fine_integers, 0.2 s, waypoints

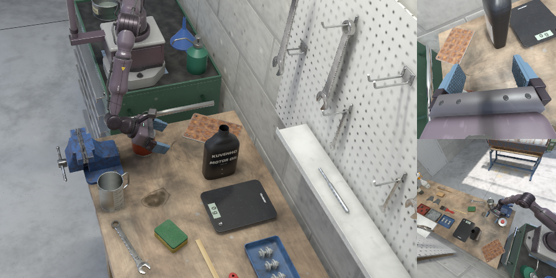R 457 -20 151, 19 86 -48, 98 -22 -1, 93. Camera 1670 -395 1460, -64 28 -72, 34 94 7
45711,-2036,15133,-17675,-14135,-10373,9344

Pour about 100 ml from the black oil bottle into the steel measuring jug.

50195,2023,15497,-16621,-14736,-10002,9159
